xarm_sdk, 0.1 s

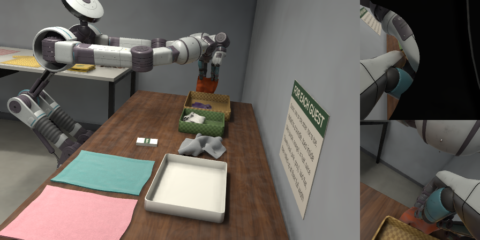R 865 220 959, 0 5 -100, 1 100 5, 0, tips 21 47 154, 30 66 154, 5 63 155. L 945 218 959, 0 7 -100, 1 100 7, 0, tips 22 -45 154, 30 -64 155, 6 -64 155. Base. Camera 995 -1914 1402, -11 94 -33, 99 14 9
right.set_servo_cartesian([864.7, 220.4, 958.8, 177.3, 0.0, 179.6])
right.set_gripper_position(0)
right.move_thumb(21.5, 47.2, 153.7)
right.move_index(30.4, 65.5, 154.3)
right.move_middle(4.8, 63.1, 155.5)
left.set_servo_cartesian([945.0, 217.6, 959.5, 175.9, -0.2, 179.6])
left.set_gripper_position(0)
left.move_thumb(21.9, -44.8, 154.3)
left.move_index(30.2, -64.0, 155.4)
left.move_middle(6.1, -63.6, 154.9)
base.move(0.0, 0.0, 0.0)

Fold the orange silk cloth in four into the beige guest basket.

right.set_servo_cartesian([864.6, 200.2, 956.4, 175.5, -0.1, 179.6])
right.move_thumb(23.3, 64.1, 148.1)
right.move_index(29.7, 56.3, 150.5)
right.move_middle(5.8, 56.4, 152.2)
left.set_servo_cartesian([944.9, 197.0, 958.6, 174.4, 0.0, 179.7])
left.move_thumb(22.8, -63.9, 148.3)
left.move_index(28.9, -51.1, 150.5)
left.move_middle(6.6, -58.1, 152.1)
base.move(0.1, 0.1, 0.0)
